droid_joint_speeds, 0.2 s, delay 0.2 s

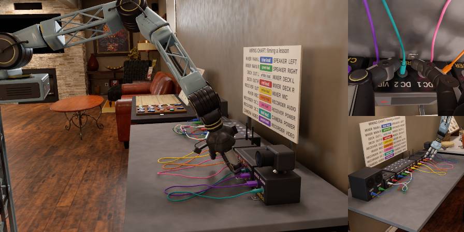R joints 13 71 -36 82 -91 -43 -1, 799 -424 49, 42 4 -91, 7 99 7, 18, tips 0 -22 176, 30 125 157, 0 19 178, -30 123 159. Torso joints 644. Camera 285 -1398 469, 29 94 -20, 95 -30 -3

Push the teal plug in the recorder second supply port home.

[0.00, 0.00, 0.00, 0.00, 0.00, 0.00, 0.00, 0.94, 0.000, 0.001, 0.000, 0.000, 0.000, 0.000, 0.000, -0.008, 0.000, 0.000, 0.000, 0.000, 0.000]
